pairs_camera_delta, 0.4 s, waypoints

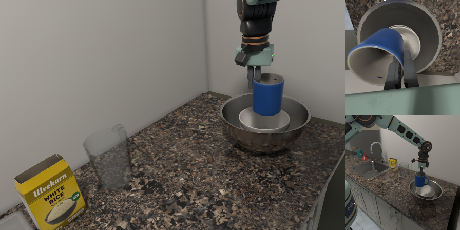R 228 -65 724, 13 87 47, -87 -12 47, 5. Camera 520, -12 -87 -48

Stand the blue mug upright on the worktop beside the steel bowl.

position x=-13 y=+55 z=-101 rotation rx=-0.9 ry=+0.1 rz=+0.1 grip=-5
